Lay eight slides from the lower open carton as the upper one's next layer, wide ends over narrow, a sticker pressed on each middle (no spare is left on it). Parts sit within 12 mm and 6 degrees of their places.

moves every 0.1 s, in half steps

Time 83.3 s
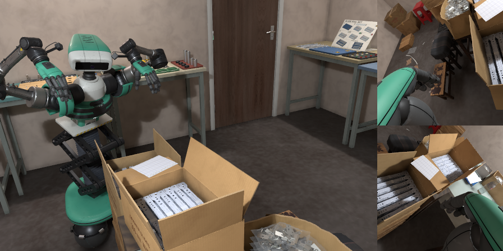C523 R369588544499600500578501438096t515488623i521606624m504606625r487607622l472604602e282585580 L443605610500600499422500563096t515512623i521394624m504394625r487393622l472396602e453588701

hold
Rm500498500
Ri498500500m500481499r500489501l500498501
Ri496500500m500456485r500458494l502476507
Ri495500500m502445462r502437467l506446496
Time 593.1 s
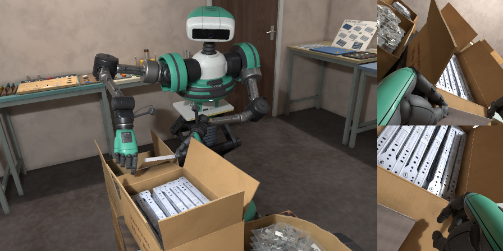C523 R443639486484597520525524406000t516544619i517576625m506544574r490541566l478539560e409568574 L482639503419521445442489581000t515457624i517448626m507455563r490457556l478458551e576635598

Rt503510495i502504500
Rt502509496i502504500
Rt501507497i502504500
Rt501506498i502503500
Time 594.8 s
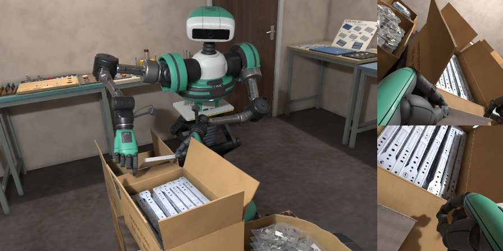C523 R443639486484597520525524406000t522569608i521581625m506544575r490541566l479539560e409568574 L482639503419521445442489581000t515457624i517448626m507455563r490457556l478458551e576635598

Rt500501499
Rt500500499
R496502499t500499500
R490506494t500499500
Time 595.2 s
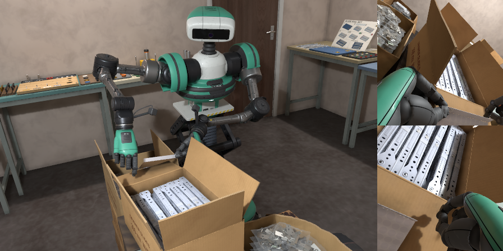C523 R443639486484597520525524406000t522569606i521581625m506544574r490541566l479539560e409569574 L482639503419520445442489581000t515457624i517448626m507455563r490457556l478458551e576635598

R488508493
R492506493498500499500
R500506496494500500500
R501504496488500497500
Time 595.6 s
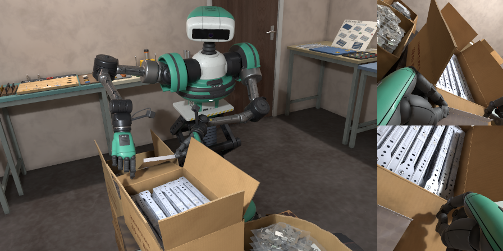C523 R442641484484597517526521406000t522569607i521581625m506544574r490541566l479539560e409570573 L482639503419521445442489581000t515457624i517448626m507455563r490457556l478458551e576635598

R501502496483500495500
R500502496478500496500
R499506497476500495500
R501508498475500492500
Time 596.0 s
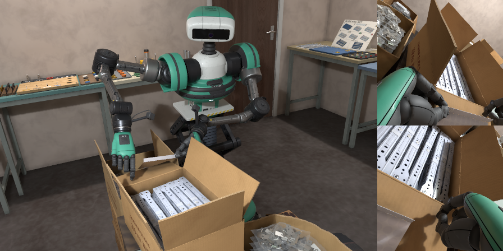C523 R442642483488599502526505404000t522569607i521581625m506544574r490541566l479539560e409565577 L482639503419520445442489581000t515457624i517448626m507455563r490457556l478458551e576635598

R501506496475500492500
R502506494476500495500
R501504496483500495500
hold
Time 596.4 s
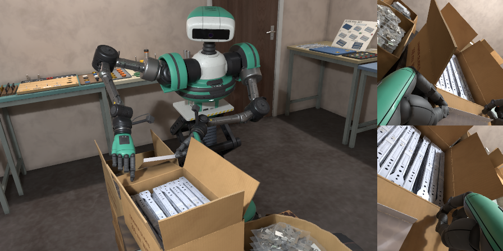C523 R442643481493599488526490404000t522569607i521581625m506544574r490541566l479539560e409562581 L482639503419520445442489581000t515457624i517448626m507455563r490457556l478458551e576635598

R500500500
hold
hold
R501496498504494500500
R501490496511488500500
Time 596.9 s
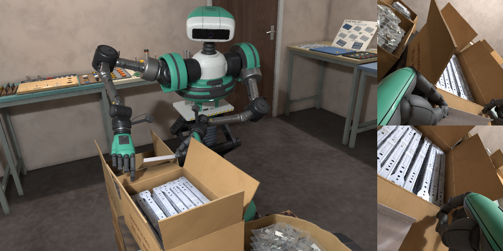C523 R442643481493599489529492405000t522569607i521581625m506544574r490541566l479539560e409562580 L482639503419521445442489581000t515457624i517448626m507455563r490457556l478458551e576635598

R500488496513486501500
R502488494513486501500
R505490493516490502500
R506492491520494504500
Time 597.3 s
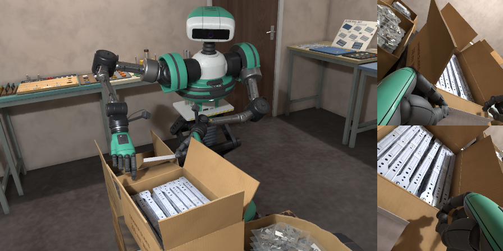C523 R443641480492600500537503407000t522569607i521581625m506544574r490541566l479539560e408566578 L482639503419521445442489581000t515457624i517448626m507455563r490457556l478458551e576635598

R506494490519496506500
R509494489519498507500e505544467
R509496489520500508500e506562464
R506498490520500508500e505610461
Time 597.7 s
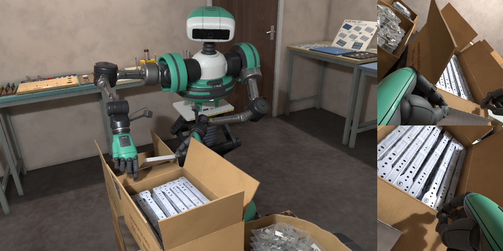C523 R444640478487598514537518409000t522569607i521581625m506544574r490541566l479539560e409576571 L483639503419521445442489581000t515457624i517448626m507455563r490457556l478458551e576635598

R501498492519500507500e520666461
R501500492517502507500e536646458
R504498495513502505500e538580466
R507498499
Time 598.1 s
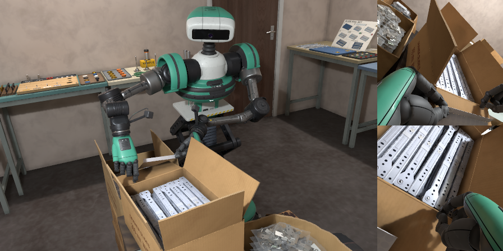C523 R444639477484596524536529411000t522569607i521581625m506544574r490541566l479539560e414602563 L482639503419521445442489581000t515457624i517448626m507455563r490457556l478458551e576635598

R504498500
hold
hold
hold
R500502500
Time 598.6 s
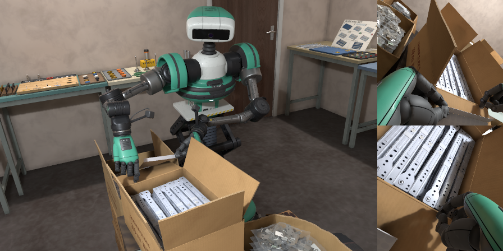C523 R445639476483596524536529411000t522569607i521581625m506544574r490541566l479539560e415603563 L482639503419521445442489581000t515457624i517448626m507455563r490457556l478458551e576635598

Ri500500501
hold
hold
Ri500501500 Lt502476489
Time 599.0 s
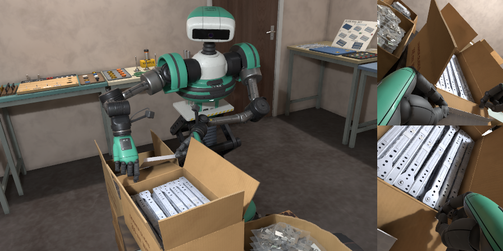C523 R445639476483596524536528411000t522569607i521580626m506544574r490541566l479539560e415603563 L482639503419520445442489581000t515457624i517448626m507455563r490457556l478458551e576635598

Ri500502500
R503502499
R503500497i500502499
hold
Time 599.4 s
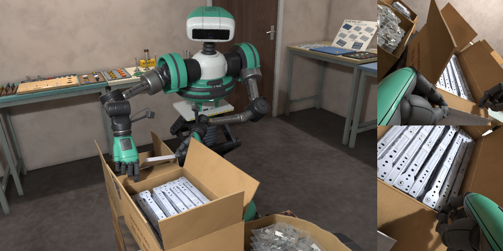C523 R445639476483596524536529411000t522569607i521580625m506544574r490541566l479539560e415604562 L482639503419521445442489581000t515457624i517448625m507455563r490457556l478458551e576635598

hold
Ri500504500
hold
Ri500502501
